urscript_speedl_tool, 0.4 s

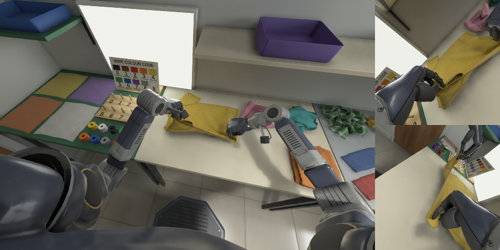R 223 605 346, 0 100 0, -96 0 29, 0, tips 2 54 116, 20 37 117, 7 46 63, -10 43 56, -22 42 51. L -52 515 400, 0 100 1, -41 1 -91, 0, tips 16 -57 117, 29 -53 124, 4 -58 126, -12 -52 121, -28 -54 109. Base. Head 11 55. Camera 1412, 0 82 57, 100 0 0

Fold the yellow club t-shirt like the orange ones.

speedl(in_tool([0.034, -0.018, 0.001, -0.01, 0.00, 0.09]), a=5) # right
rq_move(255) # right
set_thumb([0.000, 0.000, 0.000]) # right
set_index([0.000, 0.000, 0.000]) # right
set_middle([0.000, 0.000, 0.000]) # right
set_ring([0.000, 0.000, 0.000]) # right
set_little([0.000, 0.000, 0.000]) # right
speedl(in_tool([0.024, 0.110, 0.011, 0.07, 0.00, 0.17]), a=5) # left
rq_move(255) # left
set_thumb([0.000, 0.000, 0.000]) # left
set_index([0.000, 0.000, 0.000]) # left
set_middle([0.000, 0.000, 0.000]) # left
set_ring([0.000, 0.000, 0.000]) # left
set_little([0.000, 0.000, 0.000]) # left
set_base([0.000, 0.000, 0.000])
set_head([0.00, 0.00])
